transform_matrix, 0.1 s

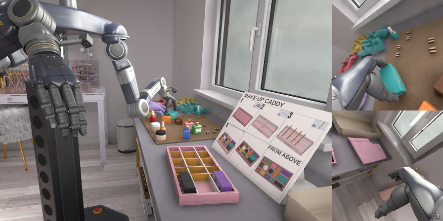R 401 -331 1013, 0 0 -100, 94 -34 0, 96, tips 15 -12 123, 21 106 124, 4 106 125, -13 107 122, -28 104 102. L 168 652 792, 0 0 -100, -20 -98 0, 85, tips 15 0 125, 23 -100 126, 6 -100 126, -10 -40 63, -21 -39 57. Base. Camera 762 -610 1143, -43 87 -24, 89 45 2
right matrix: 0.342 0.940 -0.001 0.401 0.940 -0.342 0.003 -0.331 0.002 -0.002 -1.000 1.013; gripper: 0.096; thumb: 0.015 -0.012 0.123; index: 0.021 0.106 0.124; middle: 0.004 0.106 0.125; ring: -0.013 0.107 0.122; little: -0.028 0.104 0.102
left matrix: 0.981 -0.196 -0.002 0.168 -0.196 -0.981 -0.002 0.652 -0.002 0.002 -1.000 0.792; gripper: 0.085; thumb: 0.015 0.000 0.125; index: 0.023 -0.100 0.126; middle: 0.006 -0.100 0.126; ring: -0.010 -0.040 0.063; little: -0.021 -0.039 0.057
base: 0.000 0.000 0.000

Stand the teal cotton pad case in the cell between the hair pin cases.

left matrix: 0.981 -0.196 -0.002 0.168 -0.196 -0.981 -0.001 0.652 -0.002 0.002 -1.000 0.814; gripper: 0.070; thumb: 0.017 -0.039 0.121; index: 0.022 -0.079 0.129; middle: 0.006 -0.080 0.125; ring: -0.010 -0.040 0.061; little: -0.020 -0.040 0.055
